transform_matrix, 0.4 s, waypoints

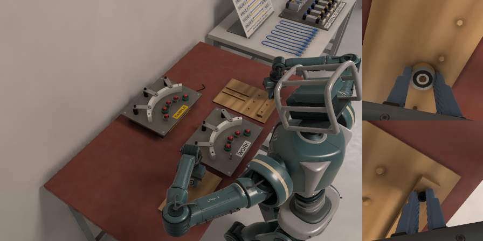R 400 -383 29, 0 0 -100, -58 -82 0, 12. L 331 284 22, 0 0 -100, 93 37 0, 33. Base. Camera -215 813 1239, 51 -45 -74, -69 -72 -3
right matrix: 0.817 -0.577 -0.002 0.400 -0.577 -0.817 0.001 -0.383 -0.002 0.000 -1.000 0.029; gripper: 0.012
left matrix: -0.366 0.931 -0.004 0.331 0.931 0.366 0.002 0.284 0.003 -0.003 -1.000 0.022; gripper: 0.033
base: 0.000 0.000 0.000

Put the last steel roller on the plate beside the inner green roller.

right matrix: 0.817 -0.577 -0.001 0.400 -0.577 -0.817 0.001 -0.383 -0.001 -0.001 -1.000 0.029; gripper: 0.000
left matrix: -0.364 0.931 -0.002 0.324 0.931 0.364 0.002 0.228 0.002 -0.002 -1.000 0.065; gripper: 0.000
